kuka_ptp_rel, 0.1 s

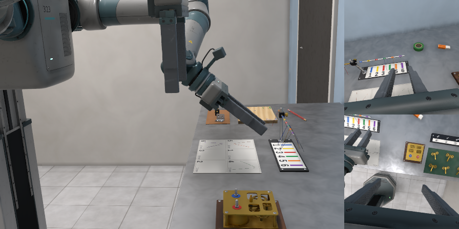R joints 98 60 -83 119 -80 100 -120, 508 -325 267, 0 0 -100, 0 -100 0, 128. L joints 91 -2 -114 97 38 -81 -65, 684 -117 110, 77 0 -64, 0 -100 0, 40. Torso joints 759. Camera 601 -1036 376, -14 96 -24, 99 13 -6

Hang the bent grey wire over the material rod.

L: PTP_REL {A1 0.65, A2 0.04, A3 0.57, A4 1.24, A5 0.66, A6 -1.00, A7 0.28}
